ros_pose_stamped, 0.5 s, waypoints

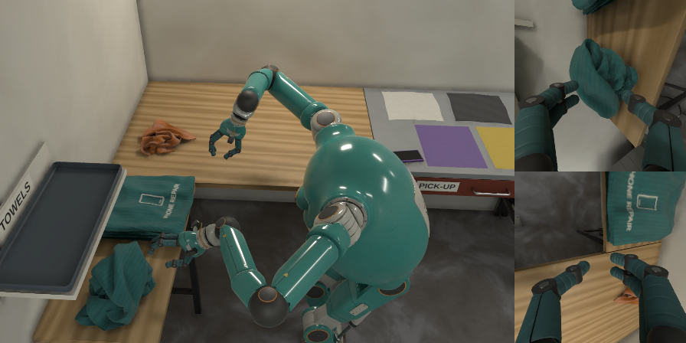R 453 -191 997, 42 1 -91, 91 1 42, 29, tips 0 -24 146, 12 22 146, -12 22 146. L 585 238 932, 85 0 -53, -53 0 -85, 61, tips 0 40 145, 12 -39 146, -12 -39 146. Base. Camera 255 1228 2074, 4 -77 -63, -100 -5 0
right_pose: {position: {x: 0.4528, y: -0.1913, z: 0.9971}, orientation: {x: 0.689, y: 0.693, z: 0.153, w: 0.148}}
right_gripper: {position: 0.0293}
right_thumb: {thumb_x: 0.0000, thumb_y: -0.0240, thumb_z: 0.1459}
right_index: {index_x: 0.0115, index_y: 0.0223, index_z: 0.1463}
right_middle: {middle_x: -0.0115, middle_y: 0.0224, middle_z: 0.1465}
left_pose: {position: {x: 0.5848, y: 0.2382, z: 0.9317}, orientation: {x: -0.619, y: 0.617, z: -0.343, w: 0.345}}
left_gripper: {position: 0.0615}
left_thumb: {thumb_x: 0.0000, thumb_y: 0.0397, thumb_z: 0.1454}
left_index: {index_x: 0.0115, index_y: -0.0390, index_z: 0.1465}
left_middle: {middle_x: -0.0115, middle_y: -0.0389, middle_z: 0.1465}
base: {forward: 0.0000, left: 0.0000, turn_left: 0.000}

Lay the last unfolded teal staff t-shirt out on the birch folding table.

right_pose: {position: {x: 0.4528, y: -0.1912, z: 0.9973}, orientation: {x: 0.688, y: 0.693, z: 0.153, w: 0.148}}
right_gripper: {position: 0.0292}
right_thumb: {thumb_x: 0.0000, thumb_y: -0.0247, thumb_z: 0.1459}
right_index: {index_x: 0.0115, index_y: 0.0223, index_z: 0.1464}
right_middle: {middle_x: -0.0115, middle_y: 0.0223, middle_z: 0.1465}
left_pose: {position: {x: 0.6413, y: 0.2390, z: 0.9026}, orientation: {x: -0.619, y: 0.617, z: -0.343, w: 0.345}}
left_gripper: {position: 0.0619}
left_thumb: {thumb_x: 0.0000, thumb_y: 0.0406, thumb_z: 0.1455}
left_index: {index_x: 0.0115, index_y: -0.0384, index_z: 0.1467}
left_middle: {middle_x: -0.0115, middle_y: -0.0384, middle_z: 0.1468}
